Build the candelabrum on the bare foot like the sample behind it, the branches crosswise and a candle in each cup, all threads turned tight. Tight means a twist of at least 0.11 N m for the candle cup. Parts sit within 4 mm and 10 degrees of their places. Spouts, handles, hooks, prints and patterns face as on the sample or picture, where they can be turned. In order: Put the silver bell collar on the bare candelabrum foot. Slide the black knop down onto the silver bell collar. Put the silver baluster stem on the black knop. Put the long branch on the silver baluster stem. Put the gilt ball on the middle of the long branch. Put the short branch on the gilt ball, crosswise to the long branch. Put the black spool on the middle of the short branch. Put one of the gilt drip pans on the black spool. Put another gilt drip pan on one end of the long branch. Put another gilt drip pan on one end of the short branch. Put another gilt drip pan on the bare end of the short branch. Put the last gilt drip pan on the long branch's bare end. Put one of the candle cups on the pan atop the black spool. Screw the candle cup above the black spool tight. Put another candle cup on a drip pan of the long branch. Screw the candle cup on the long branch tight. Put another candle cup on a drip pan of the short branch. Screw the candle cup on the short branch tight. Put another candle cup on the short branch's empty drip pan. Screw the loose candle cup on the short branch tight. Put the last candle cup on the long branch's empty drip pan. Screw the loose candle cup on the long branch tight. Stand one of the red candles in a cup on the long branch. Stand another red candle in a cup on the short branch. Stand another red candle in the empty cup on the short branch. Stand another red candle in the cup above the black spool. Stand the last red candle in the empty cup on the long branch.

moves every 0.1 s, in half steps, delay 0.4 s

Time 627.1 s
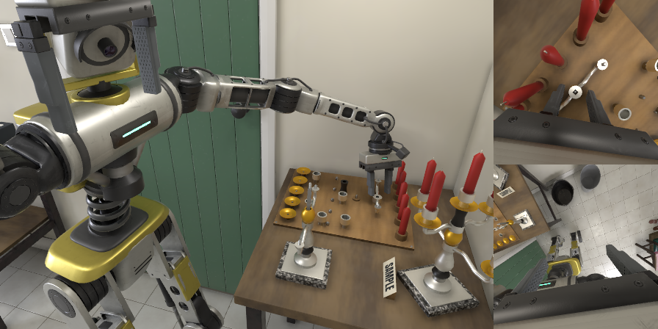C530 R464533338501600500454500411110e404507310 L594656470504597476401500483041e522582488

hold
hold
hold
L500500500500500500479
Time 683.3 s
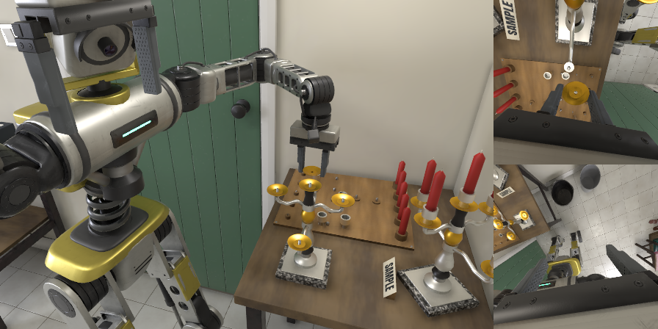C530 R464533338501600500454500411110e404507310 L537620443500600500410500543047e509567510

hold
hold
hold
L501502486
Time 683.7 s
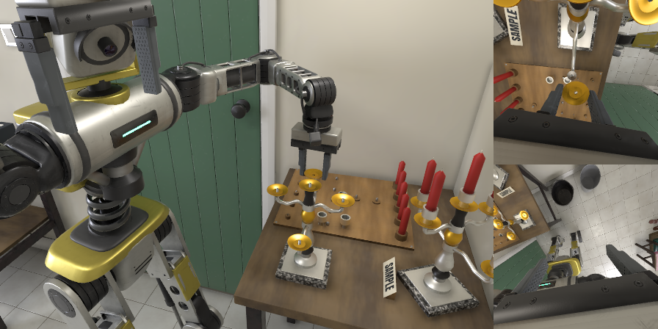C530 R464533338501600500455500411110e404507310 L537619440500600500410500543047e511567508

L502504473
L503504470
L502506473
L502512485
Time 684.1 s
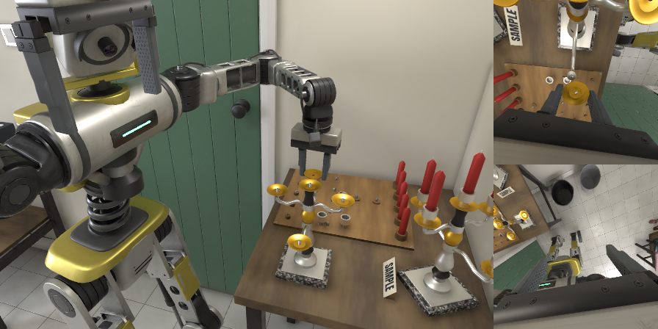C530 R464533338501600500455500411110e404507310 L537620440500600500410500543047e511568508

L501518494
L500518500
L500516500
L500510500
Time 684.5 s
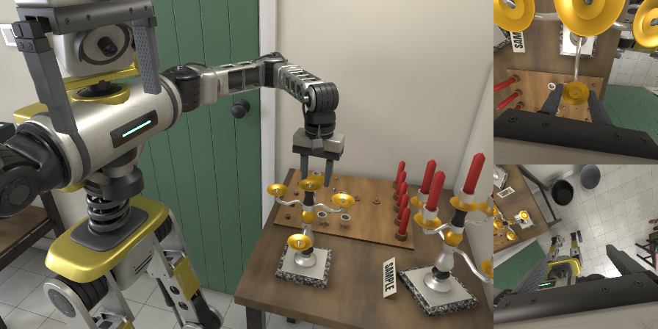C530 R464533338501600500454500411110e404507310 L538621434500600500410500543047e515568503

L500504500
hold
hold
L500500500500500500514
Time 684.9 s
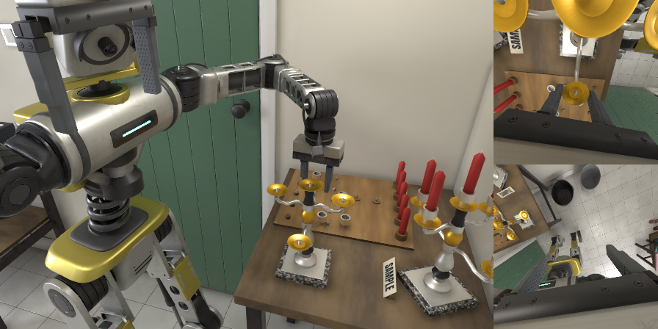C530 R464533338501600500454500411110e404507310 L538625434500600500410500543047e515570503

hold
hold
hold
L500490500500498500500
L499472503500494500500e499484503
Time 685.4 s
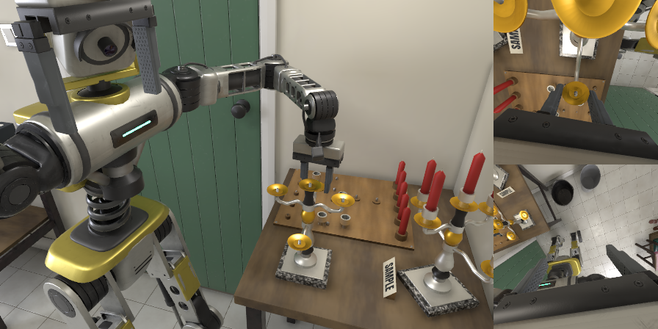C530 R464533338501600500455500411110e404507310 L538625434500600500410500543059e515570503

L504466514500488500500
L509476534500478500500
L513504555500464500500
L516538572500452500500
L512568577500440500490
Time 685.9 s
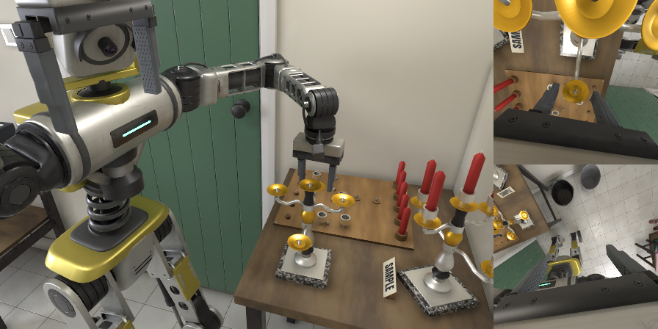C530 R464533338501600500454500411110e404507310 L538622434500600500409500541061e515568503

L507586573500434500500
L501592563500436500479
L498590553500442500500
L494578539500454500500
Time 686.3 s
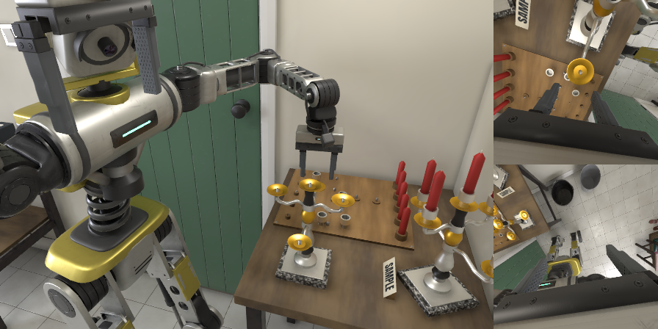C530 R464533338501600500455500411110e404507310 L540623445500600500402500518061e509567510

L492558526500468500500
L496538517502482499500
L498524508500490500500
L499514503
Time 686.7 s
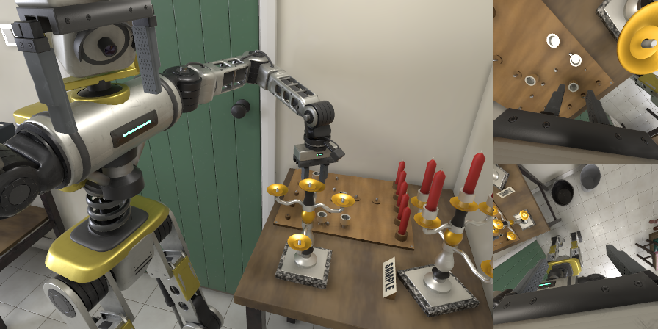C530 R464533338501600500454500411110e404507310 L541642459500600500404500471040e501569516

hold
L500502500
hold
hold
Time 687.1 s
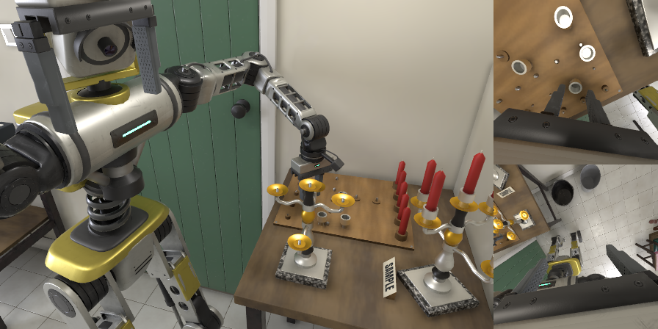C530 R464533338501600500454500411110e404507310 L540651463500600500411500455040e500570517

hold
L500512500
L500526500
L500532500
L500530500
L500524500
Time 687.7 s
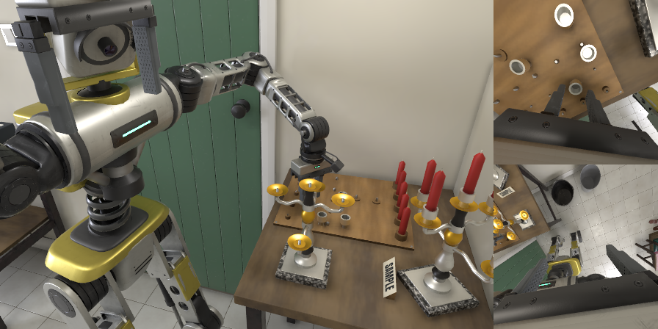C530 R464533338501600500455500411110e404507310 L540652463500600500411500455040e500570517

L500518500
hold
hold
L500500500
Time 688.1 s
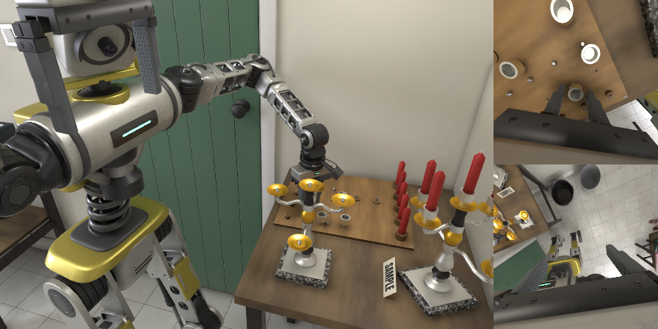C530 R464533338501600500455500411110e404507310 L540658463500600500411500455040e502572515

L500500500500500500481
hold
hold
hold
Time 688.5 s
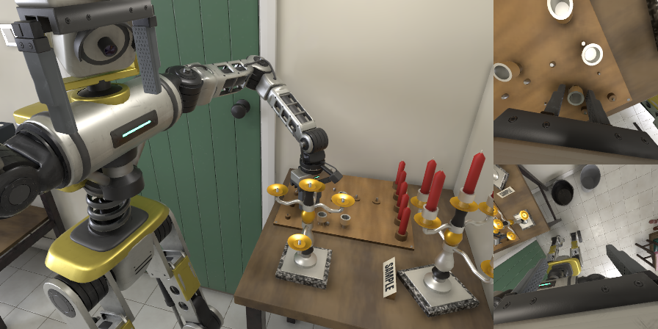C530 R464533338501600500454500411110e404507310 L540661463500600500411500455040e502572515

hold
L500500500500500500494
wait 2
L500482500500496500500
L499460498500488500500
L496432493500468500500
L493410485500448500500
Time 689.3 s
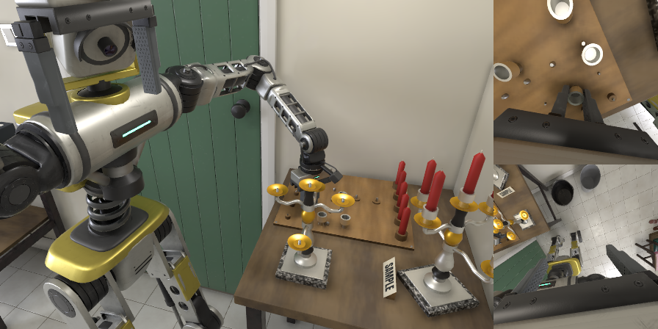C530 R464533338501600500454500411110e404507310 L540661463500600500411500455026e502572515

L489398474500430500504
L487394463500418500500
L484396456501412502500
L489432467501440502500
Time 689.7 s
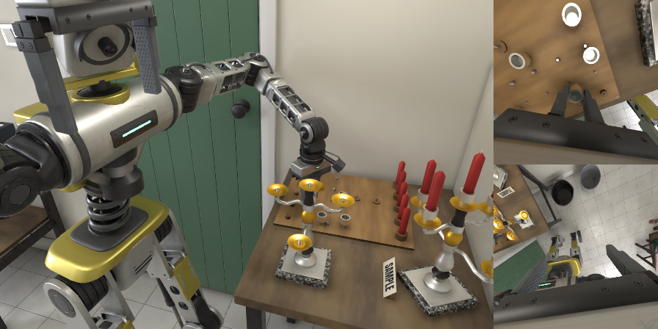C530 R464533338501600500454500411110e404507310 L539647461500600500423500436027e499569517

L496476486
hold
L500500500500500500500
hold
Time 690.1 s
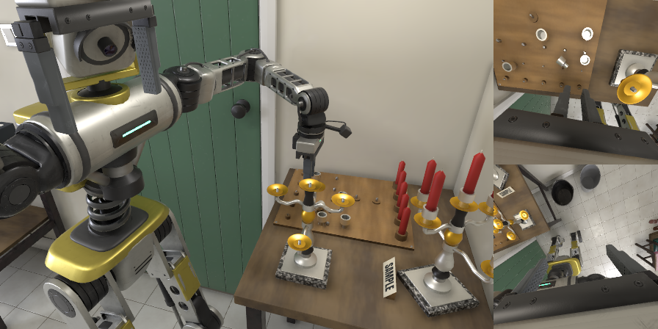C530 R464533338501600500454500411110e404507310 L536627454500600500468500405021e501567517

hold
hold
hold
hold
